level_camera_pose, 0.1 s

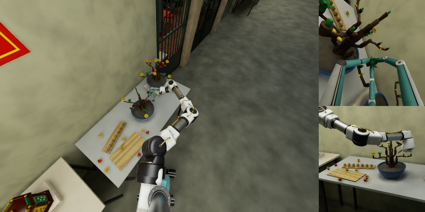R -119 979 774, -91 40 14, -7 -46 89, 19, tips 0 -15 198, 14 8 199, -14 8 198. Base. Head -83 58. Camera 1256, 0 85 53, 100 0 0
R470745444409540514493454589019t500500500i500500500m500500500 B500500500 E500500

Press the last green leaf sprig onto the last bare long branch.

R470745444409540513493454589004t500506498i490494497m508495497
